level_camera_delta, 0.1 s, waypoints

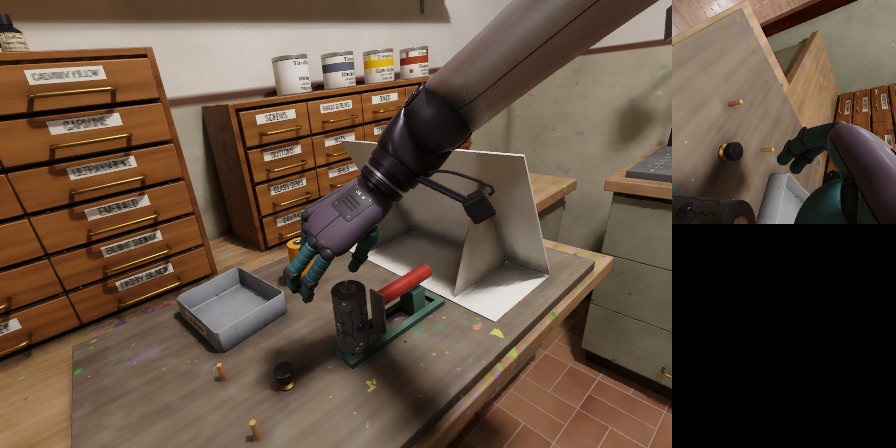R -34 234 385, -29 88 38, -80 0 -60, 67, tips 15 6 124, 24 88 125, 6 88 125, -10 41 66, -22 39 59. Base. Camera 1266, -4 38 92, 99 11 0

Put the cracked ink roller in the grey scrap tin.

R522515513502501500501t500500500i500500500m500500500r500500499l500500500
